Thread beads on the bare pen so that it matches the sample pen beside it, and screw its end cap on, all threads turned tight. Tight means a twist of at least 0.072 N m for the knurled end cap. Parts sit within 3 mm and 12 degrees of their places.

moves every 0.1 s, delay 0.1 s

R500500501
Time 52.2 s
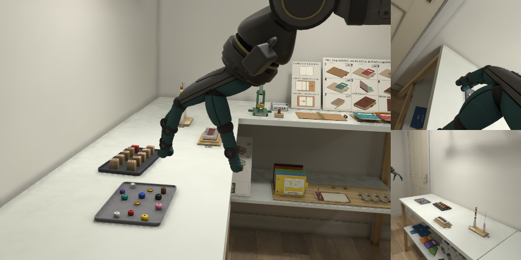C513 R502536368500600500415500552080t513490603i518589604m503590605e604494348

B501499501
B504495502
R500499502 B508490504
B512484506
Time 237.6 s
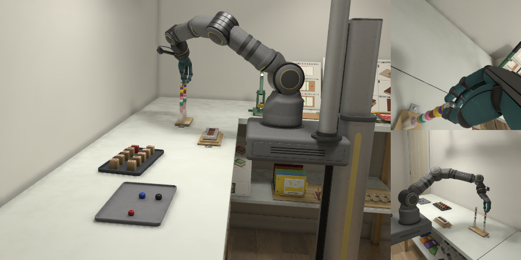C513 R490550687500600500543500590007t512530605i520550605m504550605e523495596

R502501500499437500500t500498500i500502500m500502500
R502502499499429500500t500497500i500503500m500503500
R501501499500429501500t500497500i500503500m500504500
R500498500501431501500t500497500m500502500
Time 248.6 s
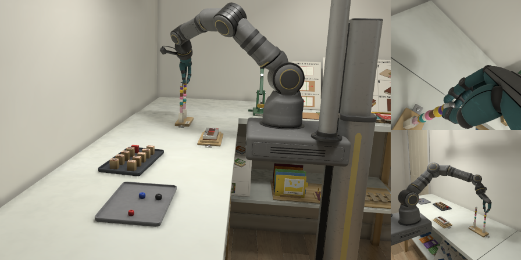C513 R490551687499600499543501591004t512531604i521547606m505548605e524493598

hold
hold
R500499500
Rt501512497i498494498m500495498
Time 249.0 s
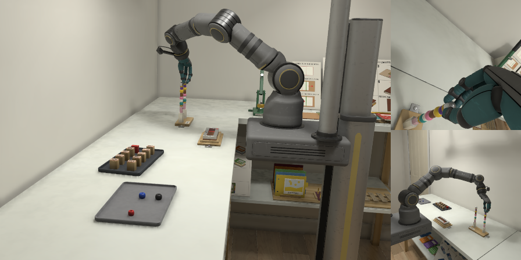C513 R490551687500600500550500587004t512531604i521547606m505548605e523494598

R500499500500499500500t501505499i499497499m500498499
R500499500500497500500t500499500i500501500m500501500
R500500500500480500500m500501500
R501500500500459500500t500498500i500502500m500502500
R502501500500440500500i500502500m500502500
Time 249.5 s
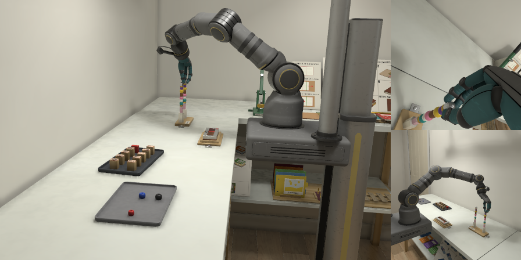C513 R489551687500600500540500591007t512529605i521549606m505549605e526490597

R502501499499430500500t500496500i500505500m500505500
R501501499500429500500
R500499500501432501500
R500496500502435502500m501501500
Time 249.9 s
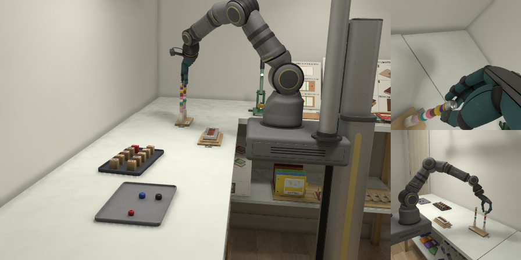C513 R490552686501600497469503595015t512526605i521554606m505554605e544477604

R501494501502436502500t501499500
R500494502502436502500
R499495503501432502500
R498496503500428503500
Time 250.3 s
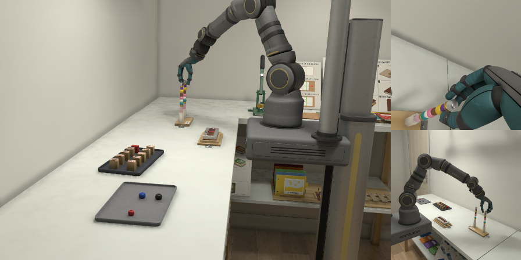C513 R491551686503600500415503553016t513525605i521554606m506554605e554477616

R498497502499425503500
R499498502499428503500t500503500i499495500m500497500
R501499501499448502500t500505500i499493500m500495500
Rt500505500i500493500m500495500
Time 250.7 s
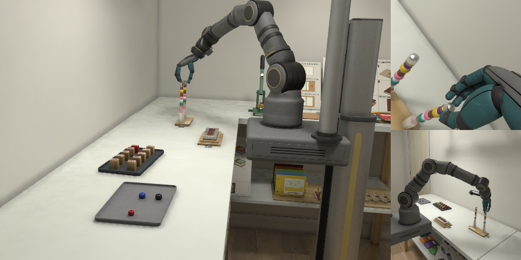C513 R490550687501600501403501477014t513526605i520552606m506553605e553487631

R501500500t500505500i500493499m500494500
R500500499499498500500t500500499i500498499m500494500
R501500498499507500500t500502499i499497499m500499499
R502500497499518500500t501508497i499496498m499498498
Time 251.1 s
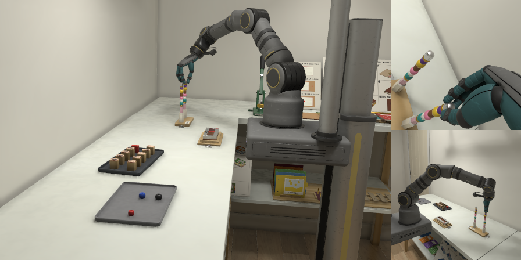C513 R490551687500600500407500462007t513527605i520547606m506547606e553488633

R502500497500535500500t501514496i499494498m499497497
R500500498500552500500t501514496i499493498
R500499499500563500500m500495498
R500499499500568500500t502513496i498493498m500494498
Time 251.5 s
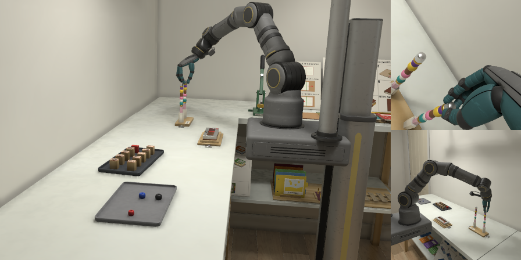C513 R490551686501600500400501500004t512530604i521546606m505549605e555480623

R500500499500568500500i498493497m500493497
R499500499501565500500
R498500500501563501500
R497500501501562501500e462506460
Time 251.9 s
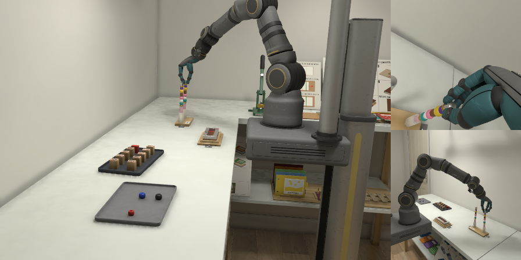C513 R491551686502600498426503567004t512530604i521546605m505548605e552475610

R497500501502563501500
R497498502502566500500
R497498502503569499500
R497497502503571498500
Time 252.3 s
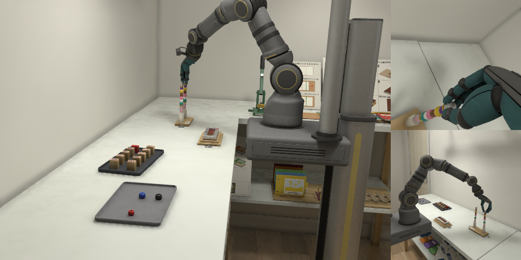C513 R490551686499600497486503599004t512530604i521545605m505548605e537481599

R497498501502562498500
R498499500502541498500t503514495
R499499499501521499500
R500499499501508499500
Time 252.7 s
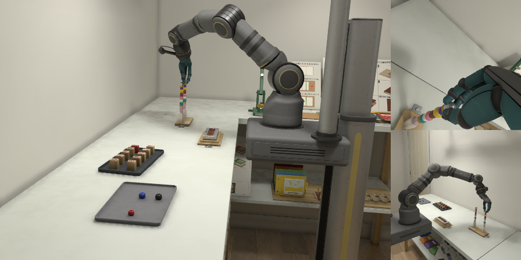C513 R490551687500600500546501589004t512530604i521545605m505548605e525493599

hold
hold
hold
Rt502507498i499496499m500496499
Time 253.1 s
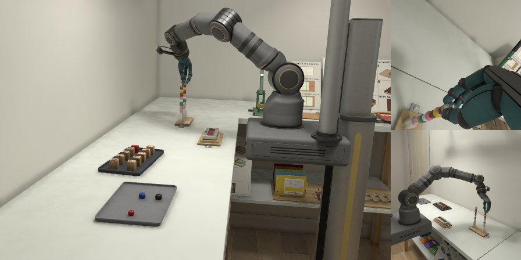C513 R490551687500600500549500587004t512530604i521546605m505548605e524493599

R500500499500495500500t500501500i500499500m500499500
R501500499500476500500t500499500i500501500m500501500
R501500499499454500500t500498500i500501500m500502500
R502500500499437500500i500502499m500502499
R502501499500429500500t500498500i500503500m500503500
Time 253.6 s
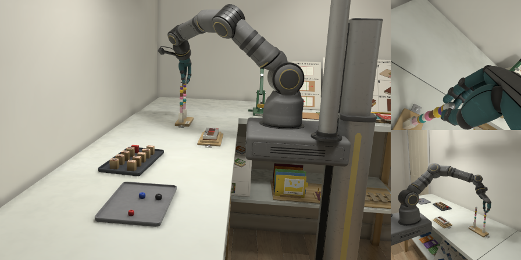C513 R490551687500600499523501597008t512528605i521548606m505550605e532485597

R501501499500430501500t500496500i499507500m500504500
R500499499501432501500m500503500
R500496501502435501500t500498500
R500494502502436502500
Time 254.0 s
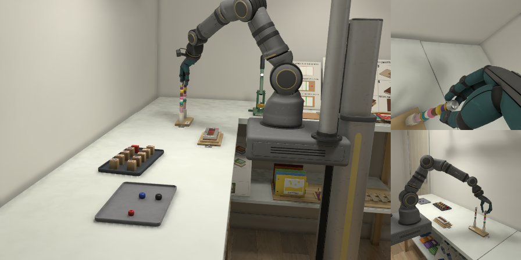C513 R490552686502600498449503586016t512524605i521554606m505554605e549476608

R500494502502436502500
R499495502500432503500
R498496502500428503500i500499500
R498497502499425503500
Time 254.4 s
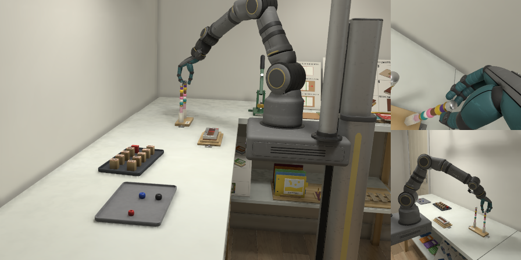C513 R491551686503600500405503532017t512524605i520555606m505554605e555479621

R499498502499431503500t501505500i500495500m500497501
R500499502498452502500t500506500i500494500m500496500
R501500501i500494500m500495500
Rt500505500i500493500m500494500
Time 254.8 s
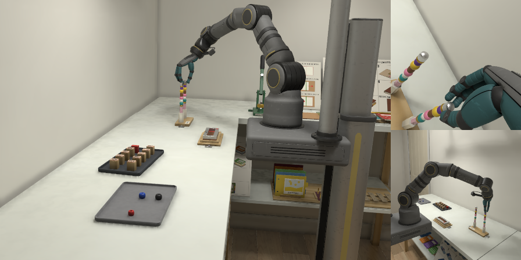C513 R490551687501600501406501466010t513528605i521550606m506551605e553488633

R501500499500500500500t500500499i499499499m500495500
R502500499500509500500t501502499i499497499m500499500
R502500498500521500500t501508497i499496498m500498498
R501500498500539500500t502514496i499493498m499497498
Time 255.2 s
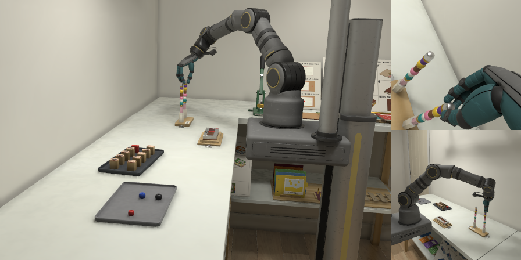C513 R491551687500600500406500466007t512528605i520548606m506548606e554487632

R500500498500554500500t502516495i498492497m499495497
R500499498500565500500m499494497
R500500499500569500500m500494497
R500500499500568500500
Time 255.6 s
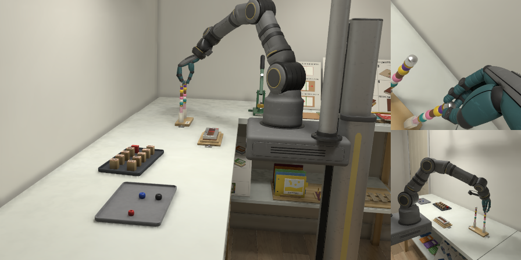C513 R491551686502600499405502532004t512531604i520547606m505548605e556478619

R499500499501565501500
R497500500501562501500
R497500501501562501500
R497499501502564500500e450517462
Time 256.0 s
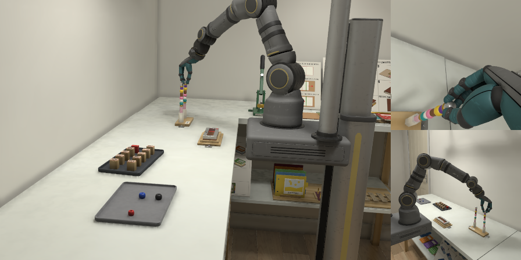C513 R491551686501600497448503585004t512531604i520547605m505548605e549476607

R497498502502567499500
R497498502503569499500
R497497502503571499500
R497498501503558498500
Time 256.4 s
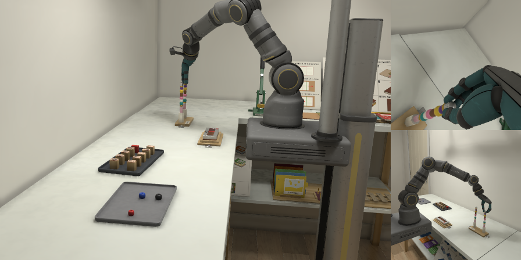C513 R490551687499600498509503600004t512531604i520547605m505548605e532485599

R498499499502537498500
hold
hold
hold
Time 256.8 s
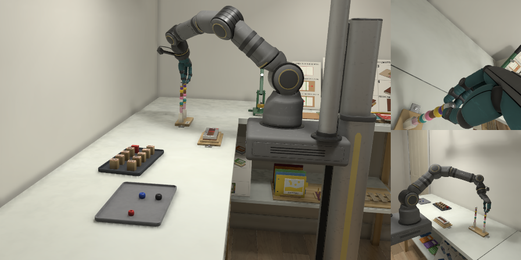C513 R490551687500600500549500587004t512531604i520547605m505548605e525492600

hold
Rt501512496
Rt501506498i499497499m500497499
R500500500500495500500t500499500i500501500m500501500
R500499500500476500500
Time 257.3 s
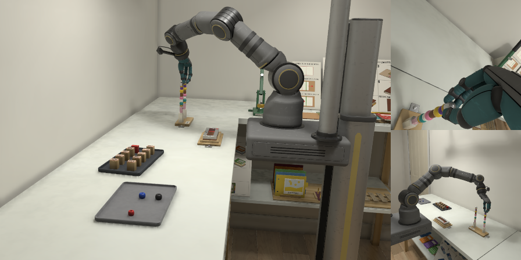C513 R490551687500600500547500588007t512529604i520549606m505549605e525492599

R501500500500454500500t500499500i500501500m500502500
R502500499500437500500t500498500i500502500m500502500
R502501499500430501500t500497500i500503500m500503500
R501501499500430501500t500496500i500504500m500504500
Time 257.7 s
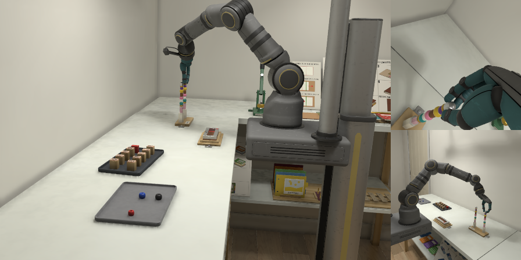C513 R490551687501600499494502600010t512527604i520551606m505551605e537481600

R500498500501434501500t500498500m500502500
R500496501502437501500
R500494502502438501500i500502500
R500495502501436502500t501499500
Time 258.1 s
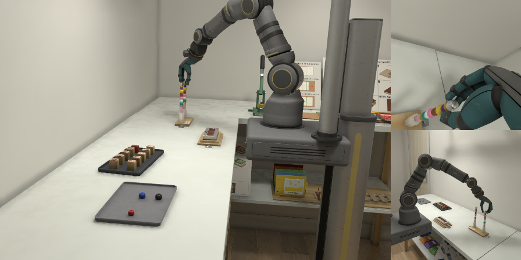C513 R490552686503600499430503572015t512525604i520554606m505553605e552475611

R499495502500432502500i500501500m500501500
R498496502500428503500
R498497502499425503500
R499498502499430503500t500504500i500495499m500497500
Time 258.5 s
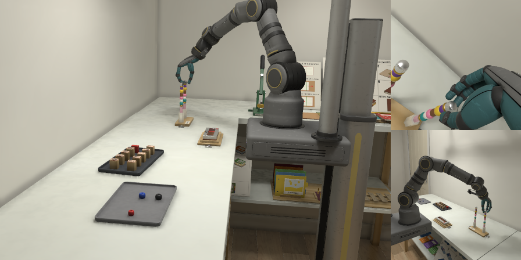C513 R490551687503600501400503504017t513524604i520555606m505554605e556481625

R501499502498450502500t500505500i500493499m500495500
Rt500505500
Rt500505500i499495500m500495500
R501500499500499501500t500499500i499501500m500495500
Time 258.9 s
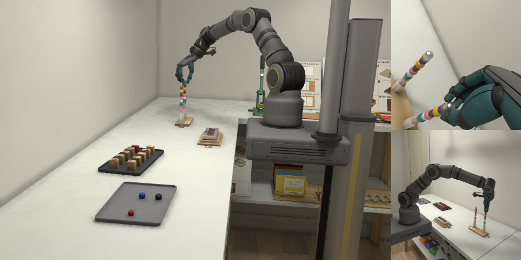C513 R490551687501600500408501462007t513528605i520548605m505549606e554489634

R501500499500508501500t500502500i499500500m500499500
R502500498500519500500t501507498i499497499m500498499
R501500497500537500500t501513495i499495498m500497497
R500500497500553500500t501509497i500496499m500498498
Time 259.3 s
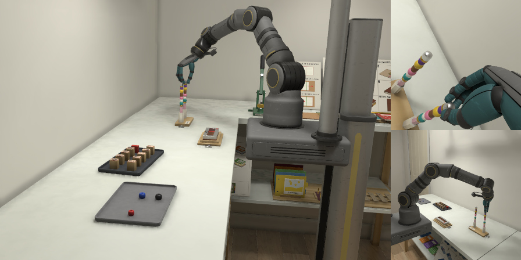C513 R491551687500600500402500478006t513530604i520549605m505549605e555485631

R500500498500564500500t501508497m500497498
R500499499500568500500t501509497i499495498m500496498
R500500500500567500500t501510497m499494498
R499500500501564501500t502512496i498494497
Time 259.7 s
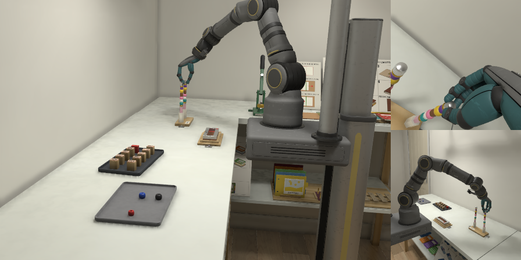C513 R491551686502600499416502554005t512531604i520548605m505549605e556476616

R498499500501562501500i499494498
R497499500501561501500
R497499501501563501500e453514463
R497498502502566500500
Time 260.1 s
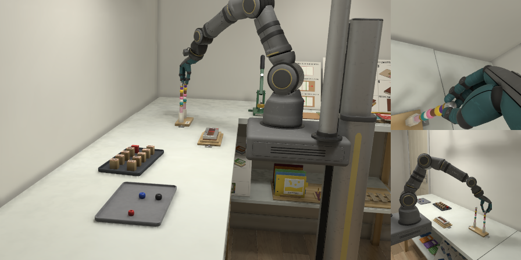C513 R491551686500600497460503592004t513531604i520548605m505548605e547476605

R497498502503569499500
R497497502503571498500
R497498501503562498500
R498499500502541498500
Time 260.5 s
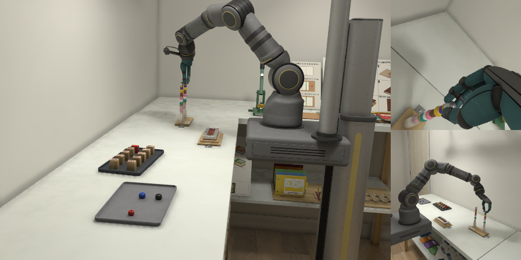C513 R490551687499600499533501594004t513531604i521548605m505548605e529488599

hold
hold
R500499500
R500499500500501500500
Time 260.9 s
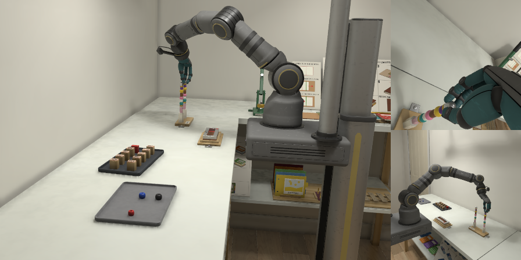C513 R490551687500600500549500587004t513531604i520548605m505548605e526492600

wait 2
Rt500506498i499497499m500497499
R500499500500495500500t500501500i500499500m500499500
R501499500500476500500t500499500i500501500m500501500
R501500500500454500500t500499500i500502500m500502500
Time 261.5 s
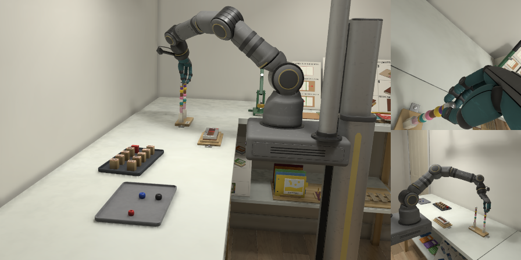C513 R490551687500600500547500588006t513530604i521548605m505549605e527491599

R502501500500437500500t500498500i500502500m500503500
R501501499500429500500t500498500i500503500m500503500
R501500499500430501500t500497500
R500498499501434501500t500498500
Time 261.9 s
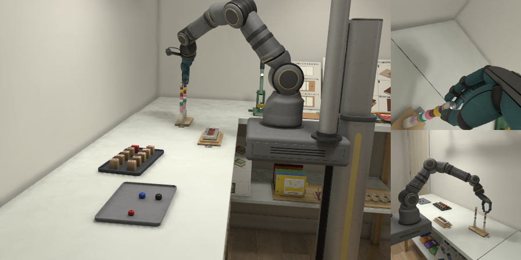C513 R490552687501600498484502599011t513528604i521551605m505552605e542478603

R500496501502437501500i500501500m500501500
R500495502502438501500i500501500
R500495502501437502500t500499500
R499496502500432503500i499501500m501501500
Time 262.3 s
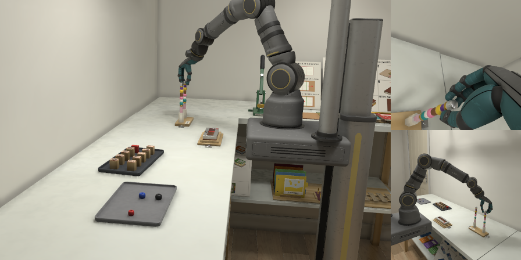C513 R491552686503600500419503559014t513526604i521553605m505553605e555476614

R498496502499428503500
R498497502499425503500t500499500
R499498502499430503500t500503500i500497500m500496500
R500499501499450502500t500505500i500495500m500495500
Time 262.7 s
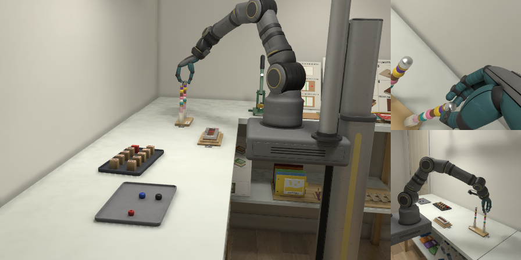C513 R490551687502600501400502494015t513525604i520553605m505554605e555484629

Rm500495500
Rt500504500i500495500m500495500
R501500500499499501500t500499500i500499500m500495500
R502500499499508500500t500502499i500499499m500499499
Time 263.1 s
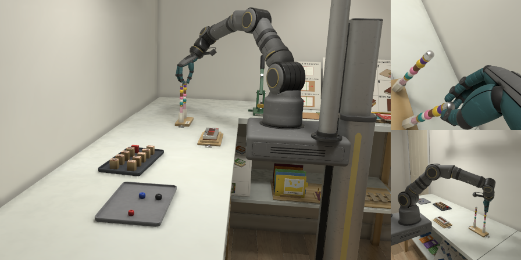C513 R490551687500600501408501462007t513528605i520549606m505548606e554489634

R502500498499519500500t501508498i499497499m500498498
R501500497500537500500t501512496i499496498m500497497
R500500497500553500500t501509498i499496499m500497499
R500499498500564500500t501509497i499495498m499496498
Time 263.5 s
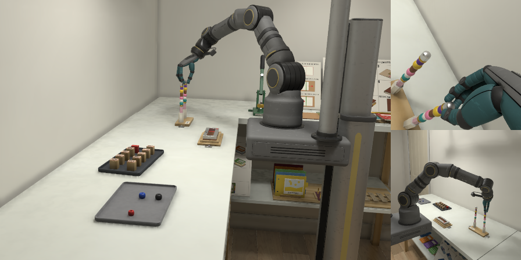C513 R491551687501600500401501485006t512530604i520549605m506548605e556482627

R500499499500568500500t502510497m499495498
R500500499501567500500t502511496i499494498m499494497
R499500499501564501500t502512496i499494498m500493497
R498500500501562501500
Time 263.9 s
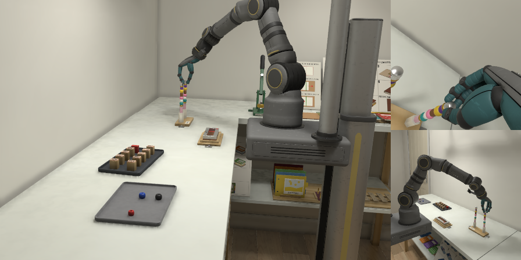C513 R491551686502600499416502555005t512531604i520549605m505548605e555475613

R497499500501561501500i498493498
R496499501501562500500
R497498502502566500500
R497498503503569499500
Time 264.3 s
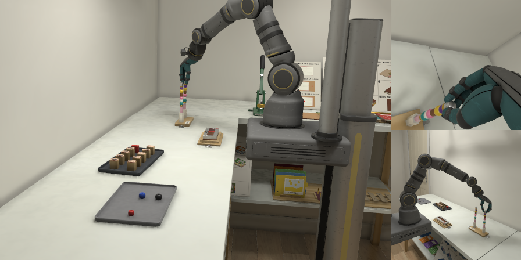C513 R490551686500600497468503595004t513530604i520548605m505548605e544478603

R498498503503571498500
R497498501503562498500
R498499500502542498500
hold
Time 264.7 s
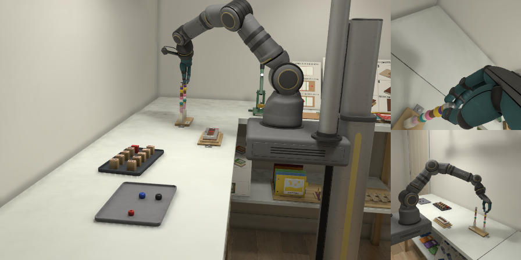C513 R490551687500600499539501592005t511530604i520548605m505548605e528489601

Rt504511497i499494498m499495498
Rt504508497i499495498m500496498
hold
Rt504509497
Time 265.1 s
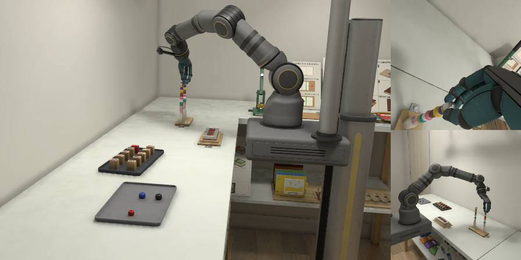C513 R490551687500600500550500587005t511530604i520548605m505548605e527491602

hold
hold
hold
hold
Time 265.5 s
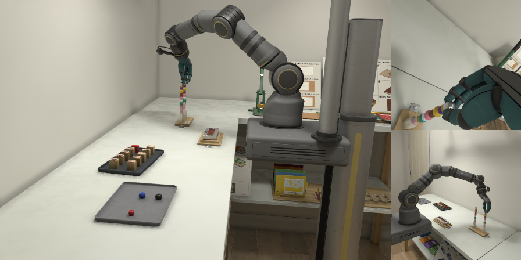C513 R490551687501600500550500587005t511530604i520548605m506548605e527491602

hold
hold
hold
Rt503506498i499497499m500498499
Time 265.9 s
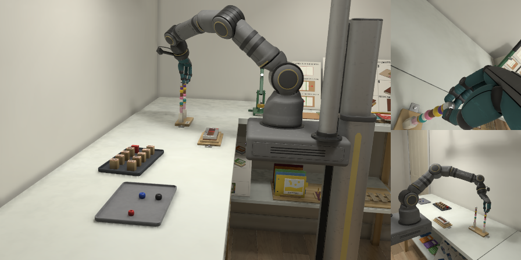C513 R490551687501600500550500587005t511530604i520548605m506548605e527491602

R499499500500495500500t501501500i500499500m500499500
R499499500500476501500t500499500i500501500m500501500
R500500500500454501500t500499500i500501500m500501500
R501501499500437501500t500498500i500502500m500502500
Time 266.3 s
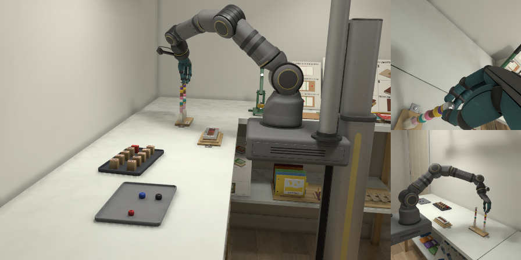C513 R489551687500600499531501595008t511528604i520550606m506549605e531487600

R502501499500430500500t500498500i500503500m500503500
R501500499501430500500t500497500i500503500m500503500
R501498500501434501500t500498500i500503500m500503500
R501496501502437501500t501499500m500503500
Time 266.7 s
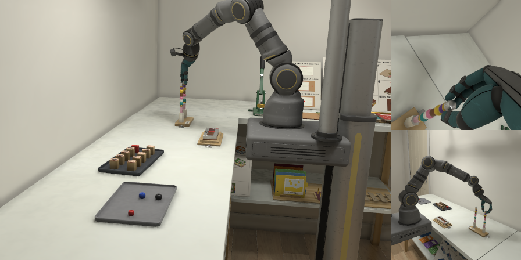C513 R490552686501600498466502594013t511526604i520553606m506552605e547477606

R501495502502438501500
R500496502501436502500
R499496502500432502500t501499500
R498496502499428503500
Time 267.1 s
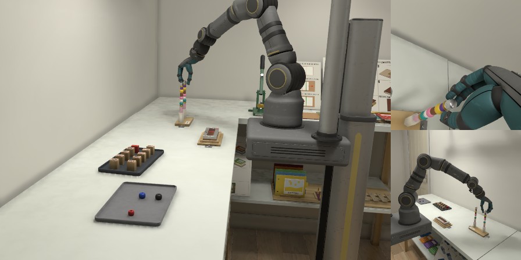C513 R490552686503600500414503551016t512525604i520554606m506554605e556477618

R498497502499425503500
R499498502499430503500t500503500i500496500m500497500
R501499502499450502500t500504500i500494500m500495500
Rt500504500i500494500
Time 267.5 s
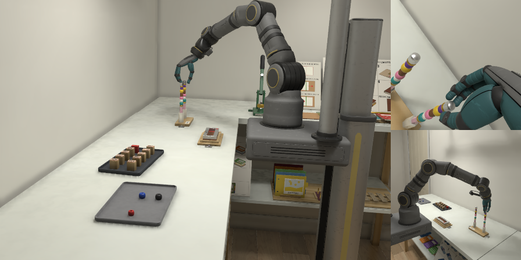C513 R490551687501600501403502476014t513526604i520552606m506553605e555487633

R501500500t500504500i500494500m500495500
R501500499499499500500t500499500i500496500m500495500
R501500498499508500500i500499499m500495500
R503500497499519500500t501505499i499496499m499499499
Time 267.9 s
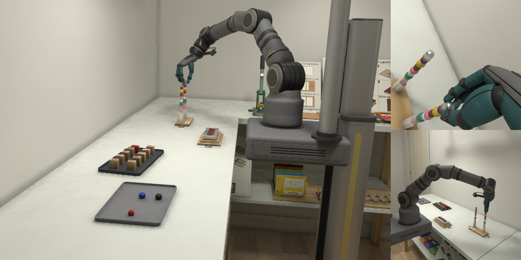C513 R490551687501600500407501464008t513526605i521547606m506547606e555489635

R502500497500537500500t501513496i499494498m499498498
R501499497500553500500t501515496m499498498
R500499498500564500500t501512496i498494497m500496498
R500499499501568500500t502512496i498493497m500495497
